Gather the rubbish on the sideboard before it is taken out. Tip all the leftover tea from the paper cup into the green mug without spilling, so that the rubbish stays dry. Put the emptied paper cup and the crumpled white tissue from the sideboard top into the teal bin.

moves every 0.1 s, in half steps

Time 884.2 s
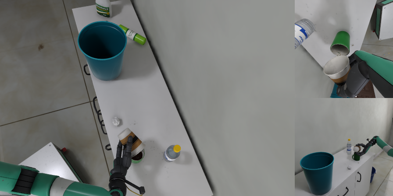C565 R502748309519480596478595524062t522515653i530599655m506597654

hold
hold
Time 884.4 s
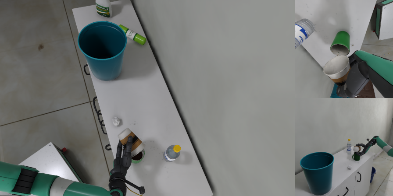C565 R502748309519481596478595523062t522515653i530599655m506597654

hold
hold
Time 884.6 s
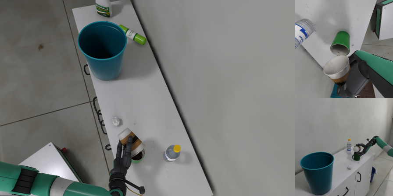C565 R502748309519481596478595523062t522515653i530599655m506597654

hold
hold
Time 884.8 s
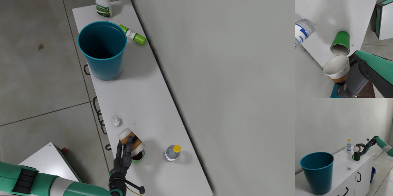C565 R502748309519481596478595523062t522515653i530599655m506597654

hold
hold
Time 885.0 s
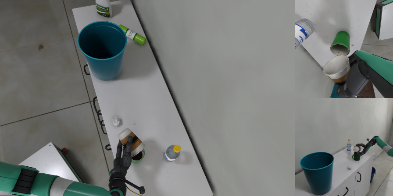C565 R502748309519481596478595523062t522515653i530599655m506597654

hold
hold
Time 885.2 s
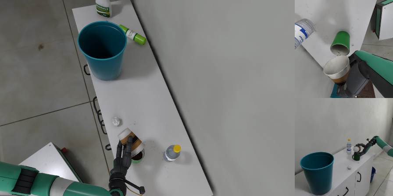C565 R502748309519481596478595523062t522515653i530599655m506597654

R500496500497500499500
R498492501492500498500
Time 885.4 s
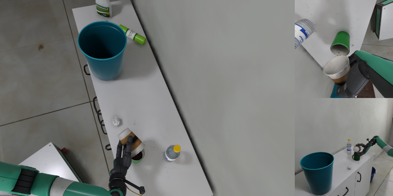C565 R502748309519481596478595523062t522515653i530599655m506597654

R499486503484502496500
R499482505477502493500
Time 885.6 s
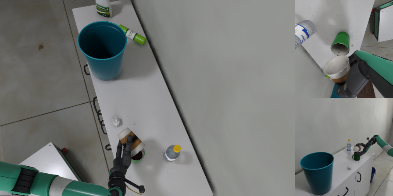C565 R502747310519487597480596517062t522515653i530599655m506597654

R499478510472502489500
R498474513468502486500
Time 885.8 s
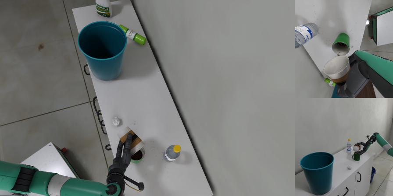C565 R502745311519496598484598507062t522515653i530599655m506597654

R498470515468504486500
R497468518468504486500
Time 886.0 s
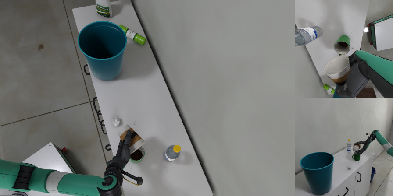C565 R502743312520505598488599497062t522515653i530599655m506597654

R495468522467502485500
R495468526468502482500
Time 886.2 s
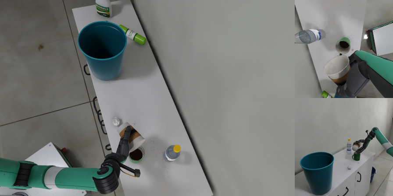C565 R502739314523519596495598482062t522515653i530599655m506597654

R493468530468502482500
R490468534470502481500
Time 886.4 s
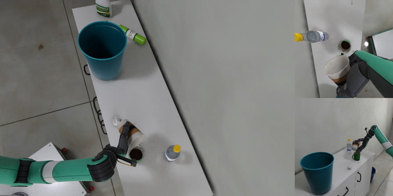C565 R501736317525529592501595470062t522515653i530599655m506597654

R491466538471502480500
R489466544471500480500
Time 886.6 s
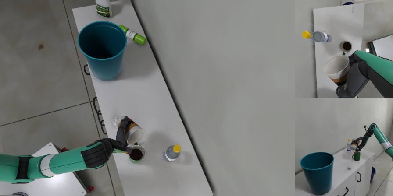C565 R500734320528535589507592461062t522515653i530599655m506597654

R487466548471498480500
R484466552471498480500
